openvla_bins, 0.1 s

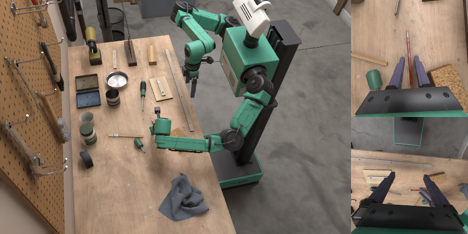R 67 -134 1437, -3 59 80, 23 79 -57, 80. L -93 69 1490, -18 13 97, 95 -23 21, 26. Camera 2134, 3 -60 -80

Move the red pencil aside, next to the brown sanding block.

128 128 128 128 128 128 255 128 128 128 128 128 128 84
